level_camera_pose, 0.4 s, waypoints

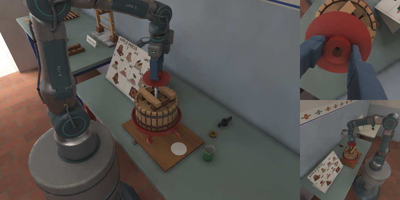R 24 544 798, 1 100 0, 35 0 94, 43. Base. Camera 904, -1 66 75, 100 2 0
R506636450501600500535500594043 B500500500

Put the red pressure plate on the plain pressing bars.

R506638451500600500535500594033
